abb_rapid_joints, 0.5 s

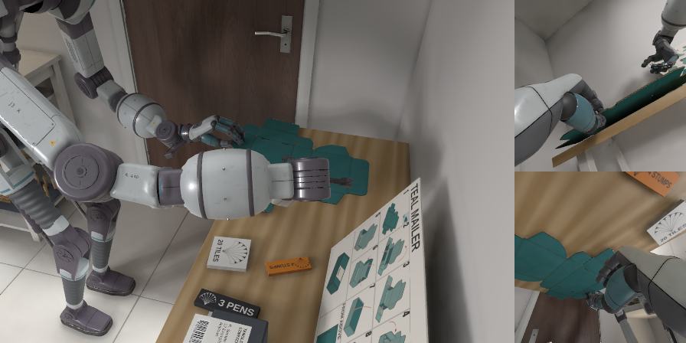R joints 76 19 -41 52 94 -107 109, 788 -52 936, -32 94 -7, -33 -18 -93, 28, tips 22 33 153, 30 82 155, 6 82 154. L joints 2 24 -20 111 -113 -33 125, 591 191 827, 93 1 -37, -37 1 -93, 0, tips 21 -52 152, 29 -70 154, 6 -71 154. Torso joints 496. Base. Camera 938 -922 1593, -19 77 -60, 97 25 2
T_ROB_R: MoveAbsJ [76.2,19.1,-40.5,51.8,94.1,-107.3,108.9], vmax, fine, tool0;
T_ROB_R: g_MoveTo 28.3;
T_ROB_R: Set_thumb [21.6,33.4,153.1];
T_ROB_R: Set_index [29.7,82.1,154.7];
T_ROB_R: Set_middle [6.0,82.1,154.1];
T_ROB_L: MoveAbsJ [2.3,24.1,-19.9,111.5,-113.1,-32.7,125.1], vmax, fine, tool0;
T_ROB_L: g_MoveTo 0.0;
T_ROB_L: Set_thumb [21.4,-52.2,152.0];
T_ROB_L: Set_index [29.0,-70.4,153.7];
T_ROB_L: Set_middle [5.6,-70.8,154.3];
Set_torso [496.3];
Set_base [0.0,0.0,0.0];

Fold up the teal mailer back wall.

T_ROB_R: MoveAbsJ [74.9,18.5,-40.9,49.3,93.1,-105.5,105.8], vmax, fine, tool0;
T_ROB_R: g_MoveTo 27.9;
T_ROB_R: Set_thumb [21.8,33.6,152.6];
T_ROB_R: Set_index [29.7,81.7,154.0];
T_ROB_R: Set_middle [6.0,82.2,154.2];
T_ROB_L: MoveAbsJ [-3.3,20.3,-13.4,123.2,-106.0,-24.2,114.3], vmax, fine, tool0;
T_ROB_L: Set_thumb [24.3,-73.8,142.6];
T_ROB_L: Set_index [29.3,-55.6,147.9];
T_ROB_L: Set_middle [6.3,-61.4,150.2];
Set_base [-0.1,0.0,0.0];
